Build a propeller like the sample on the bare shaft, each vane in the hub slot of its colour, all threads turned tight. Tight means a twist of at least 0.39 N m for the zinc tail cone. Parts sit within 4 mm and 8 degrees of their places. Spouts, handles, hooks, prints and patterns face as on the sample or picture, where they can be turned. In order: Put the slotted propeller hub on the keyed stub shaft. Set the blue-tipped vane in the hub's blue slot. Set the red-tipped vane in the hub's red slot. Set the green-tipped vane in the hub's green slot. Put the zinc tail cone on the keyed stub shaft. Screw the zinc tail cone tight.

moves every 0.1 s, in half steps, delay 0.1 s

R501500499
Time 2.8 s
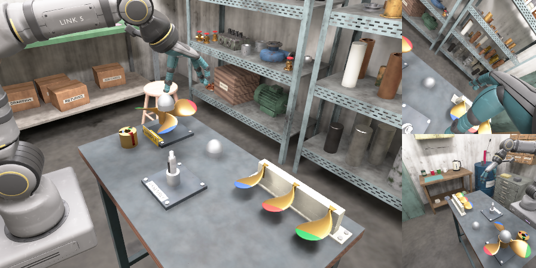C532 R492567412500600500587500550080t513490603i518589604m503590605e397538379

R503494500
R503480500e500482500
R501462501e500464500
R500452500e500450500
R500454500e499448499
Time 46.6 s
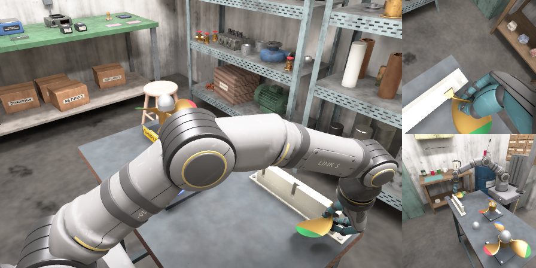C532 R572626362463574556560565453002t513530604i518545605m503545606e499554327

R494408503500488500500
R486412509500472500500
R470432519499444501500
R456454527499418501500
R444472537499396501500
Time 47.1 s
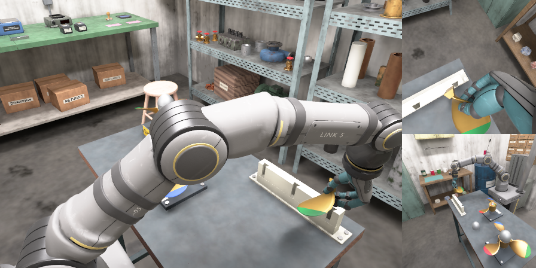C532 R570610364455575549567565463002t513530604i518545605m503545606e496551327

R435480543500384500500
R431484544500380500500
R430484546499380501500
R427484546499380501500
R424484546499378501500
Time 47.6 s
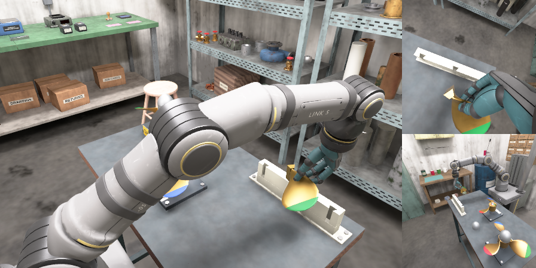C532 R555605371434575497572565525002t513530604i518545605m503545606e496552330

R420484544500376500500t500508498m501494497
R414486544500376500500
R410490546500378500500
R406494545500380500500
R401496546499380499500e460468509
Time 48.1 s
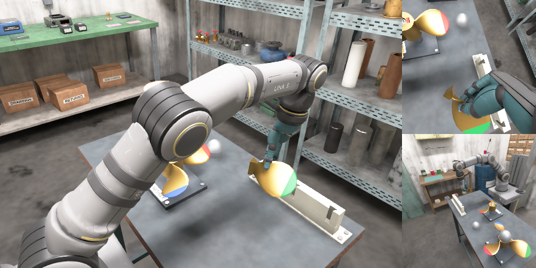C532 R536602380469575441516565574002t512529605i518544605m504545606e491549336

R400498545499380499500
R400498542500380500500
R400498539500382500500
R401498537500380500500
R400498536500380500500
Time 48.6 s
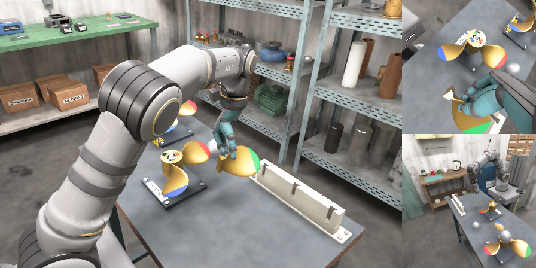C532 R516602390529574440451566557002t512529605i518544605m504545606e481541337

R401498535500378500500
R403498533503378500500
R407498532501380501500
R410498532501380501500
R413498532500380500500
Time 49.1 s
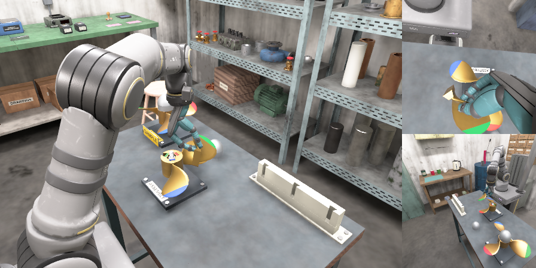C532 R495602400566575489425566495002t512529605i518544605m504545606e470535335

R413498532503380500500t501509497i500497499m500494497
R415498532501380501500
R420498530501382501500
R428502530501390501500e483494486
R437506527501404501500
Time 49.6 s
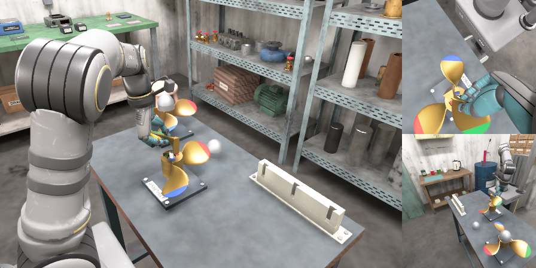C532 R476603409549575546458566437002t513530605i518545605m504545606e462532331

R456518519501432501500
R475526511500460500500
R490526504500482500500
R499520501
hold
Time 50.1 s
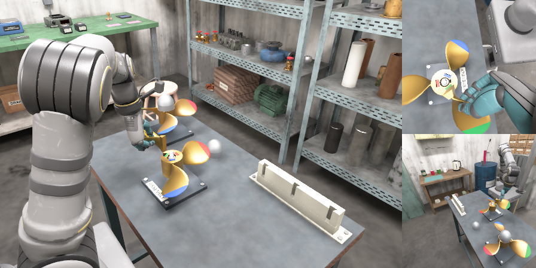C532 R467607413527575561486566426002t513530605i518545605m504545606e462532330

hold
hold
R503500497504498501500
R501500496510496501500
R503502494517494503500
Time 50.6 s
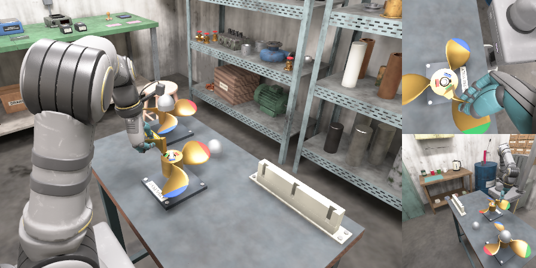C532 R467608413525574562487567426002t513530605i518545605m504545606e462532330

R500504494521492504500
R501508493520492503500
R501510496516492501500
R503512497510496501500
R503512500
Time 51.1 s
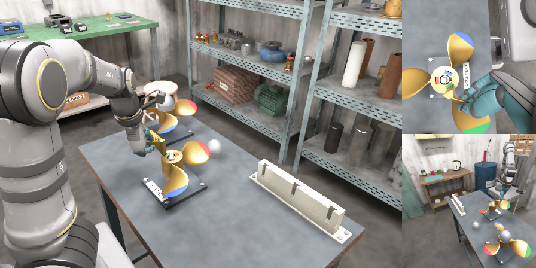C532 R467610412520565573490576435002t513530605i518545605m504545606e450529324

R503510500
R503508500
hold
hold
R501498499
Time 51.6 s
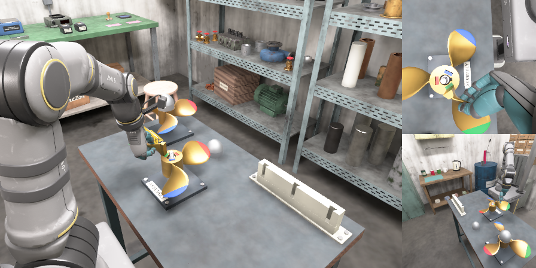C532 R467612412520564574490576436002t513530605i518545605m504545606e451529324

hold
hold
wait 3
R501506499
R501514499
R501526499499500499500
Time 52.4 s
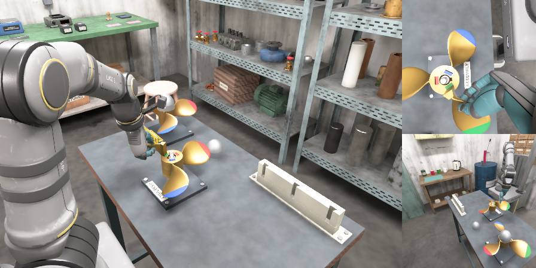C532 R467612412520564574490576436002t513530605i518545605m504545606e451529324

R503532500
R501536501500500497500
R501534501500500497500
R501526499
R501520499t501506498i499497499m500495497
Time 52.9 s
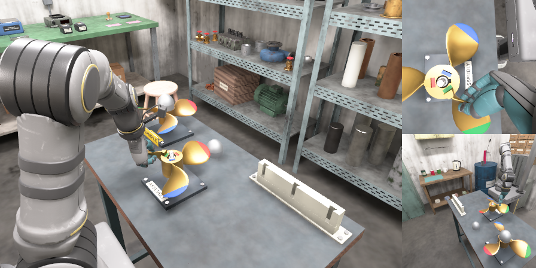C532 R467619412521565573491576436002t513530605i518545605m504545606e460531328

Rt500502499i500499499m500498499
R501504499500502500500t500499500i500501500m500501500
Rt500499500i500502500m500502500
Rt500499500i500503500m500502500
Rt500498500i500503500m500503500
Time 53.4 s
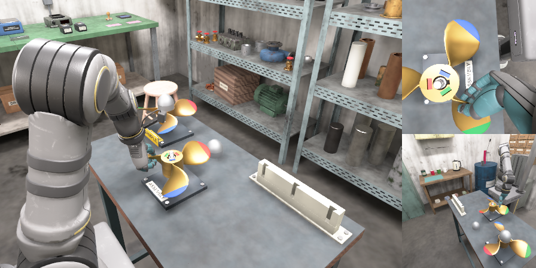C532 R467622412522565573491576436005t512528605i518545605m504545606e462531329

Rt500495500i500507500m500507500
Rt500493500i500509501m500509500
Rt500496500
Rt500499500i500504500
hold
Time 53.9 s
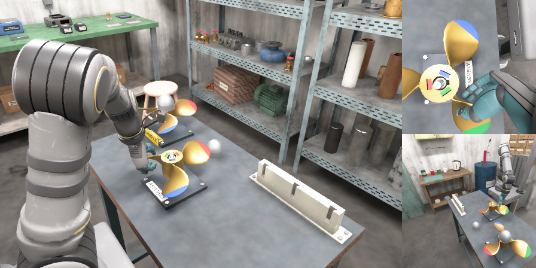C532 R467622412522565573491576436020t512522605i518555606m504555605e462531329

hold
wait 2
R500490492
R497484483
R496478476
R494480475
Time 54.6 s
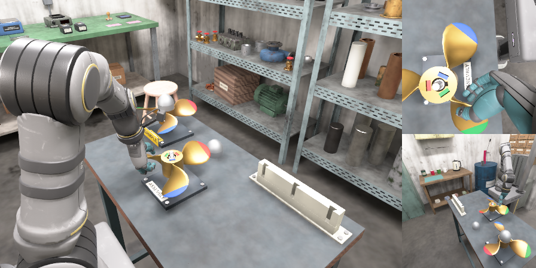C532 R467621411522565573491576436021t512522605i518556605m504556605e459531327

R496482476499500499500e416492477
R496480476e432496475
R496476476500500500500e459498471
R496460476500506503500e469500463
R497448477497516503500t500499500i500501500m500501500
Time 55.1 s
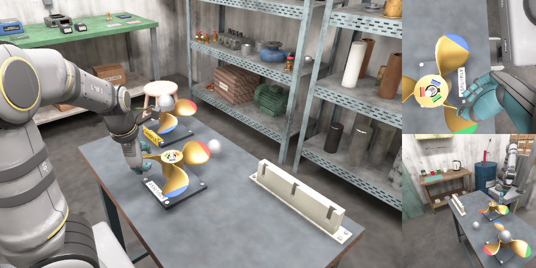C532 R465616406522565573491576435021t512522605i518556605m504556605e444529322

R506448494493542504500t500494500i500507500m500507500
R517460517489570506500t500488500i500512500m500513500
R529478537485594510500t500484500i500516500m500516500
R537488548485608513500t500482500i500518500m500518500
R541496552489616517500t500484500i500516500m500515500
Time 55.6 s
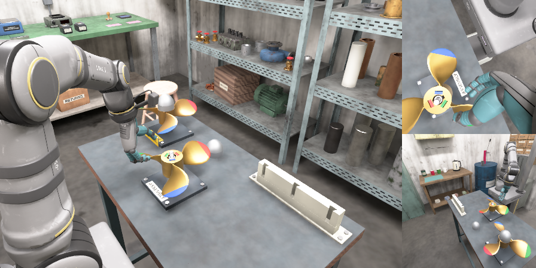C532 R467607406544570557465571439042t512512605i518567605m504568606e448529324

R544500552490622518500
R544502552493622521500
R547502552497622523500
R548502551503622523500
R550502549507622521500
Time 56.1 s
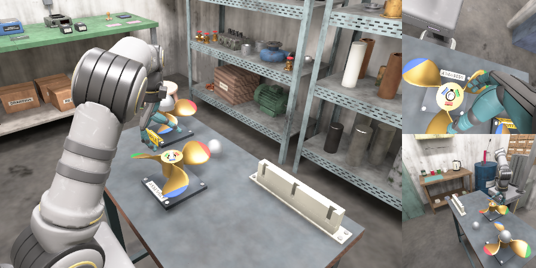C532 R477607415559581500419558490073t512496605i518583605m504582606e470539344

R550502549510622518500
R551502548513620518500
R551500545517620514500
R553500543521622513500
R551500542523622508500
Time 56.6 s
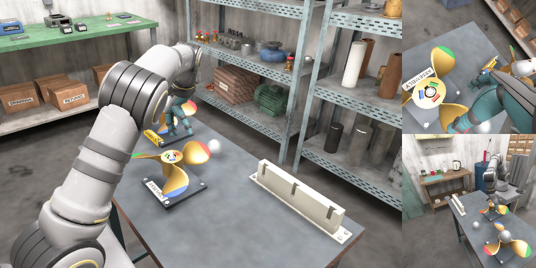C532 R488608426523590463446543572074t512496605i518583605m504582606e475546351

R551500539524622504500
R550500538524620498500
R548502536524620496500
R547502538523620491500
R546502539521622487500
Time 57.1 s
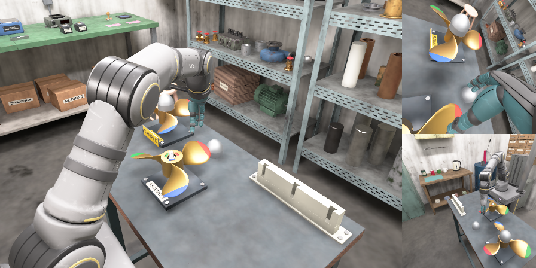C532 R498609436490596475528527592074t512496605i518583605m504582606e473543350

R541502538517620483500
R541502538514618480500
R541502538510618479500
R541502538505616477500
R533510532503598477500
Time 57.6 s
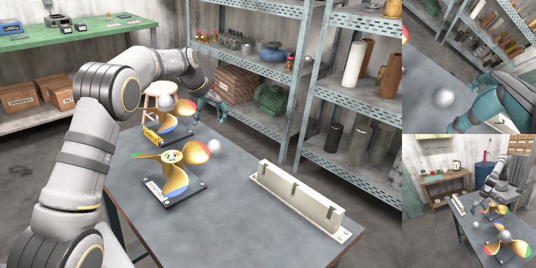C532 R506610444488599495590513543074t512496605i518583605m504582606e463548359

R524520527500576483500
R517530520498556487500
R513550510500538492500
R507570504500522494500
R503570500
